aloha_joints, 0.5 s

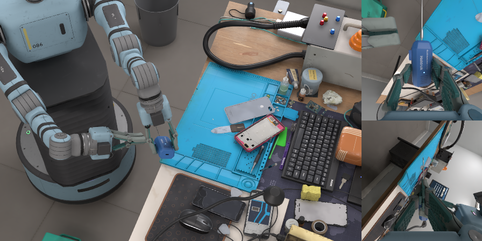R joints 62 -16 49 61 -80 -1, 553 138 87, 10 96 -27, -42 29 86, 0. L joints 92 -4 33 -4 -104 -5, 625 188 128, 36 5 -93, 10 99 9, 48. Torso joints 79. Camera 1460 -98 1429, -55 23 -80, 39 92 -1
[1.601, -0.070, 0.575, -0.074, -1.815, -0.083, 0.40, 1.085, -0.278, 0.853, 1.059, -1.403, -0.012, 0.00, 0.079]

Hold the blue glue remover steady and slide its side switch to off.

[1.600, -0.069, 0.577, -0.074, -1.817, -0.084, 0.32, 1.128, -0.293, 0.757, 1.060, -1.352, -0.048, 0.00, 0.079]
